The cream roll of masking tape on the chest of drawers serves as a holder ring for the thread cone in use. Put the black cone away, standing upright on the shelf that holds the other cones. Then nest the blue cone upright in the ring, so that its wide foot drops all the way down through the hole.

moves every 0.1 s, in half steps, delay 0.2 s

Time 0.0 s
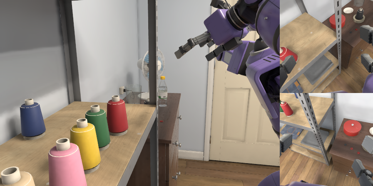C515 R579507524419555478493529595128e624533598 L539516430445557561573498568128e585526322

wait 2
L492500497500498500500
L484500494500496500500e496504500
L474502489501494497500e486508504
L463504485501492497500e482514503
L454506482501490497500e482514503
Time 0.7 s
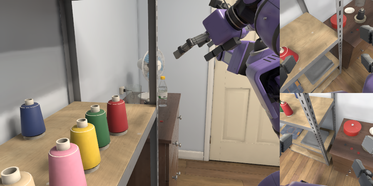C515 R579507524419555478493529595128e624533598 L537516429444557560572498569128e583527322

L446508479501488497500e481512506
L441510477501486497500e477514507
L436512477499484498500e471516508
L434516476498482496500e469514509
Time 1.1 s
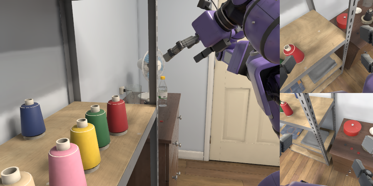C515 R579507524419555478493529595128e624533598 L526518425441558556566496575128e579530323

L432520477497482497500e468510511
L432522477496484495500e464512513
L434524478496484495500e464514513
L438526481494484496500e470508510
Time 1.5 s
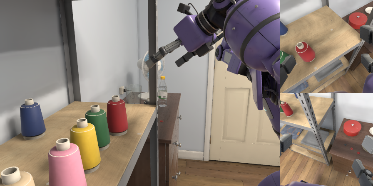C515 R579507524419555478493529595128e624532598 L512522420436561547557495582128e572533326

Re500500500 L445524482492484497500e470504512
L452522483493486499500e474504511
L458518487495488498500e476504510
L465516489495490498500
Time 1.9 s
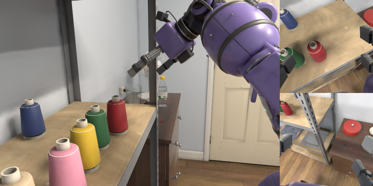C515 R579507524419555478493529595128e624532598 L499527416433565537547497588128e565534328

Re498500501 L475510491496494500500e486500508
L485508495498496501500e486508508
L493504499e494508502
Le498500501
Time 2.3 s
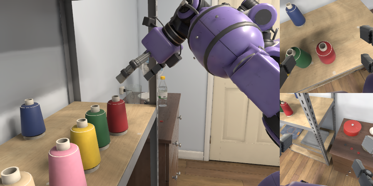C515 R579507524419555478493529595128e624532598 L492530414432567531541500591128e562535330

hold
hold
L500498500
R492500506 L490504502499502498500
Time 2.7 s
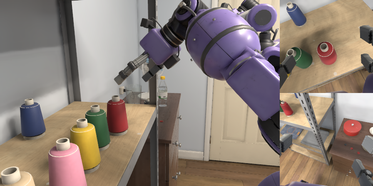C515 R579507524419555477493529595128e624532598 L491530414432567530541500591128e562535330

R473498518501498497500 L472508505499506498500
R450496536503496497500 L453510511499510498500
R427498552503494497500 L439512515497512499500
R415500561503494497500 L433514517497512499500
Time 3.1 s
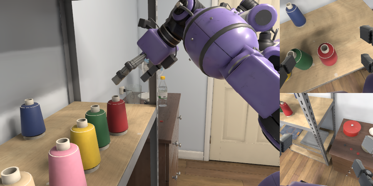C515 R575507526420556477492528596128e623535598 L487531414434567532543500590128e562532330

R413504567505494496500 L433514515499510498500e464492522
R413508567507494495500 L433514515499508498500e443524530
R410514566507496495500 L432516518499504498500
R413522567507498495500 L432518520498500496500
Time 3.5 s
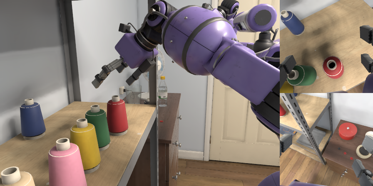C515 R558507540424560474488526596128e622541598 L473534418438569536550500586128e554529335

R417532567506498493500 L434518519498494496500
R422540567506500493500 L434514514497488497500
R427552565508502494500 L434512508497484497500
R434564560510502494500 L438508502498480496500
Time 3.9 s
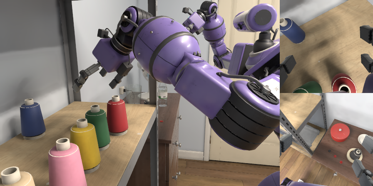C515 R539513554429566475486522596128e622542598 L458538421440572534549500587128e540536345

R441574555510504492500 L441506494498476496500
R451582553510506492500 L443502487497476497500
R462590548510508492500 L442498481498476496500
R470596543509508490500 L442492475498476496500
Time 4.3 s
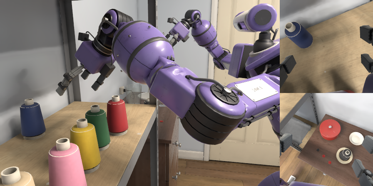C515 R525528567433572480489517598128e622545598 L445540421438575524536500593128e531536354

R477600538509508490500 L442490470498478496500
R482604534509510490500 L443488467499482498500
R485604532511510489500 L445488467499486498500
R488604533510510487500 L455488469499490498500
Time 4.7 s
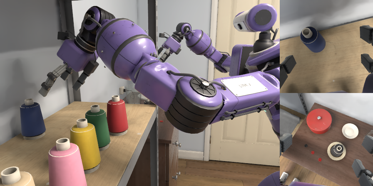C515 R519549576438578488495511599128e625551598 L432539416438577513520500598128e525534363

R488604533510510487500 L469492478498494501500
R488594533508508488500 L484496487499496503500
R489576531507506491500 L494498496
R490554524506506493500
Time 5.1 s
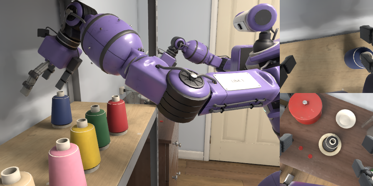C515 R516572583446584498503504600128e626554597 L423537411438578508514501599128e522532367

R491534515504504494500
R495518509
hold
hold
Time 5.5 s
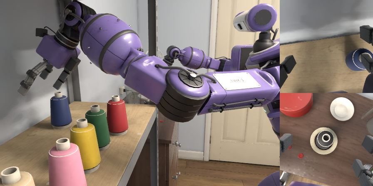C515 R514583588450587503506500600128e624554597 L423536411438578508514501599128e522532367

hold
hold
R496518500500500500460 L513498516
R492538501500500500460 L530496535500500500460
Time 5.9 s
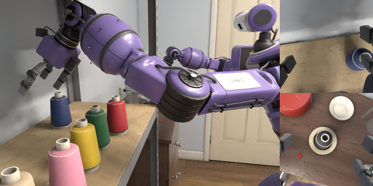C515 R514583588450587503506500600128e624554597 L423536411438578508513501599128e522532367

R492548501500500500460e496528495 L547494556500500500460
R491550499e495534493 L557498569500500500460
R489552500500500500460e498528494 L546524568
R489550500e498524494 L525552555503502501466
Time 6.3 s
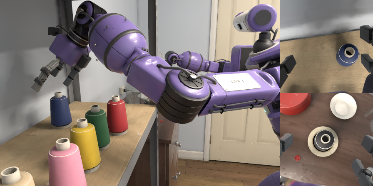C515 R512593588451587503506500600115e624560596 L432536421437577508513501599120e522533367

R488550498 L499572533
R487548499 L484570513
R489544500 L481560506
R492538501 L484548502
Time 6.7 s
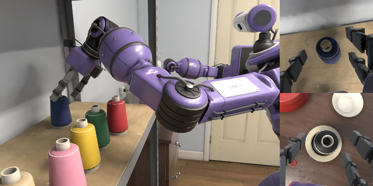C515 R509604588451587503506500600086e622565595 L434549429437577509514500599087e522540368

R494528500 L490532502
R496516502 L494518500
L497508499
R500502500
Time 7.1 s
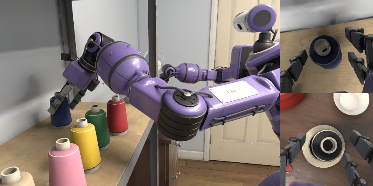C515 R508610589450587503506500600086e622568594 L431556430437577509514500599086e522543368

L500500500
R499500498502500499460 L500500500501500502460
R500500500502500499460 L500500500500500500460
R500500500500500500460 L500500500500500500460
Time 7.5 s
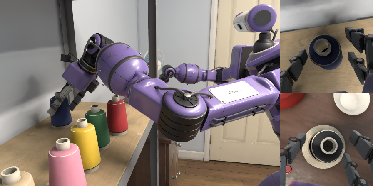C515 R508610588451587503506500600086e621568594 L431557430436577509514500599086e522544368

L498498501500500500460
R500500500500500500460 L500500500500500500470
R500500500500500500469
hold
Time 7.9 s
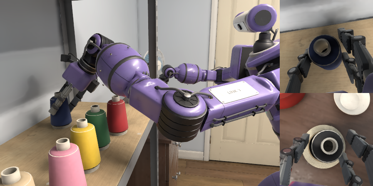C515 R508610588451587503506500600059e621568594 L431557430437577509514500599059e522544368

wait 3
R500496500 L500498500
R500484500 L500490500
R500466500 L500480500
R500446500 L500468500
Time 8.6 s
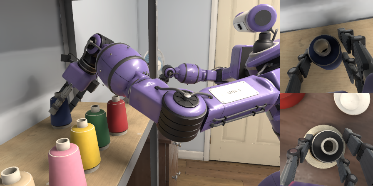C515 R508610588451587503506500600059e621568594 L431556430437577509514500599059e522543368

R500436500 L502460499
R500444500 L502466499
R502464499 L500480500
R500484500 L500490500
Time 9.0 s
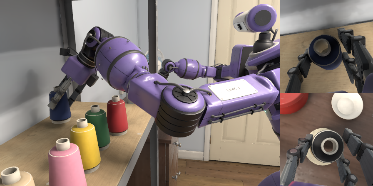C515 R508598588451587503506500600059e620561596 L431550430437577509514500599059e521540369

hold
hold
L500500500
L501498502500502500500
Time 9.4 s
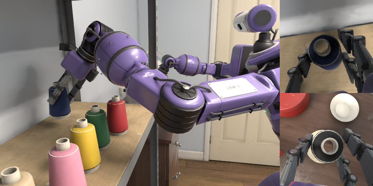C515 R508595588451587503506500600059e620560596 L431548430437577509514500599059e521539370

R502494499 L511488511500506500500
R499490498 L523478525500510500500
R499484498501498502500 L543476547500514500500
R499478498500496500500 L560480566500516500500
R499474498500494500500 L569486573500516500500
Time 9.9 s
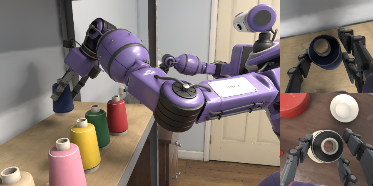C515 R507593588450587503506499600059e620560596 L436544435437577514521500598059e521538370

R496470495500494500500 L568492574500516500500
R494466492500494500500 L568498574499516498500
R491460489500494500500e480490500 L567500576499518498500
R486458482500490500500 L564508575502520499500
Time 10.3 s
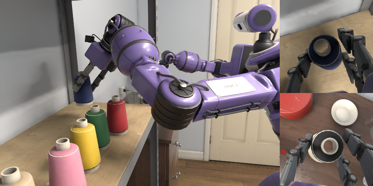C515 R507587587450587501501500600059e618556596 L451542451439577521532500595059e519539373

R479458476500488500500 L558520571502520499500
R474458470501488502500 L544540553500518500500
R469458463501488502500 L527548534500514500500
R466460454500486500500 L513550516
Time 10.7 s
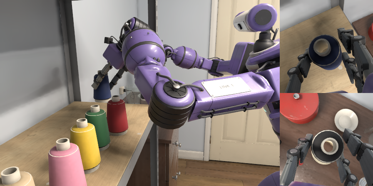C515 R502578582450587497493499600059e611554596 L463547466442576529545500589059e517542377

R461462449500484500500 L504542505
R458464442498482501500 L502530499
R456466436498482501500 L500518500500500500527
R457468433501482502500 L499508498
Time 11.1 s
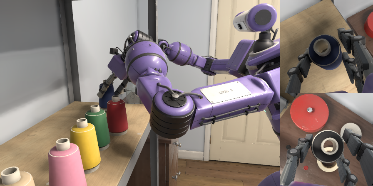C515 R494570571451587491482500598059e599552594 L465556468444577531548500588059e518547376

R458470431501482502500
R457472429499482503500
R459472428498484501500
R459474428500484500500e431500464
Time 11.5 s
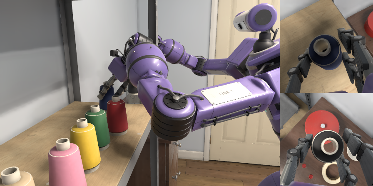C515 R485563556452587485468499595059e584552588 L465557468444577531548500588064e519547376

R461474427501484502500
R461476427501486502500
R462474429500486500500 L502494499
R461478427498486501500 L507480497
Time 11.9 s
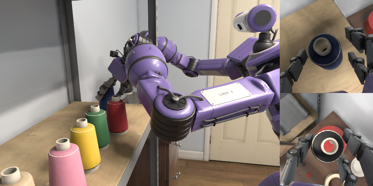C515 R476558540454587480458499591059e569550580 L465557468444577531548500588086e518547376

R461480427498488501500 L514458492
R459480428501488502500 L522434486
R458480426501488502500 L533422475
R458482426501490502500 L545438451500504500500
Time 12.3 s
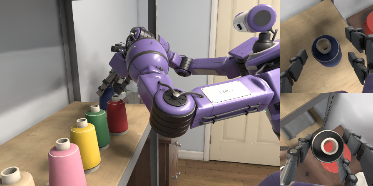C515 R467553525457587475449499586059e557547570 L468549467443576531548500588086e518543376

R458484426498490501500 L554462432500508500500
R458486426498490501500 L564472425501504502500
R457488427501490502500 L572470433
R457488429501490502500 L577468442500494500500
